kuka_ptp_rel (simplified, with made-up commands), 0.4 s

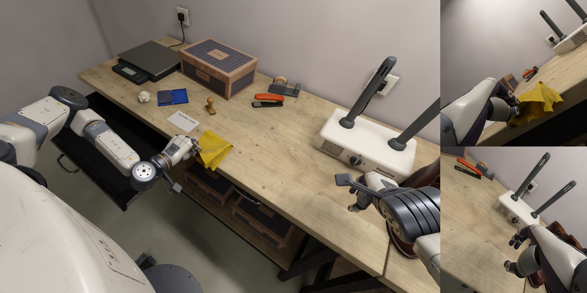R joints 117 71 -123 113 -116 48 -131, 566 -334 1032, 9 1 -100, 99 7 9, 34, tips 15 22 125, 24 71 125, 6 71 125, -10 40 66, -21 39 60. L joints 60 49 -109 129 -35 -88 107, 497 152 929, 71 0 -71, -71 0 -71, 0, tips 15 -38 126, 24 -49 125, 7 -50 127, -10 -42 58, -21 -40 52. Torso joints 722. Base. Camera 166 -186 1510, 52 37 -77, 61 -79 3

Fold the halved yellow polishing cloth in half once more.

R: GRIP(33.4)
L: PTP_REL {A1 -0.51, A2 -0.07, A3 -0.18, A4 0.06, A5 -0.78, A6 -0.38, A7 0.23}
L: SET_ring({ring_x -0.8, ring_y -1.2, ring_z -1.7})
L: SET_little({little_x -0.4, little_y -1.0, little_z -1.0})
